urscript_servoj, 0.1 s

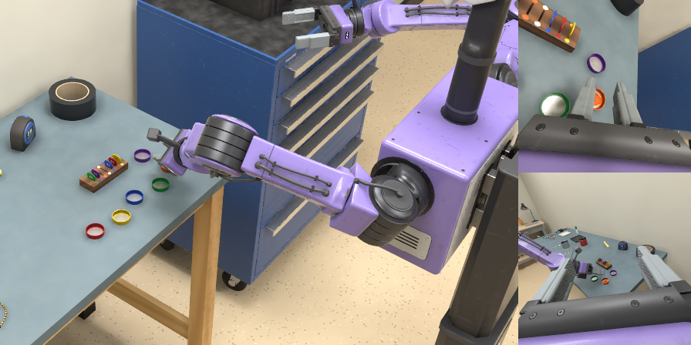R joints 152 86 31 133 -41 -6 138, 502 -162 322, 66 75 -7, 75 -66 0, 94. L joints 113 27 36 98 5 27 148, 653 105 60, 74 -33 -58, 0 -87 50, 30. Torso joints 753. Camera -290 1329 1305, 38 -67 -64, -83 -55 9
servoj([2.6498, 1.5083, 0.5424, 2.3269, -0.7129, -0.1071, 2.4054]) # right
rq_move(0) # right
servoj([1.9762, 0.4629, 0.6320, 1.7122, 0.0909, 0.4741, 2.5845]) # left
rq_move(175) # left
set_torso([0.753])

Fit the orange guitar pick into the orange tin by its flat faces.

servoj([2.6527, 1.5085, 0.5397, 2.3273, -0.7163, -0.1072, 2.4087]) # right
servoj([2.1068, 0.5017, 0.5879, 1.8212, 0.1562, 0.4671, 2.5573]) # left
rq_move(109) # left
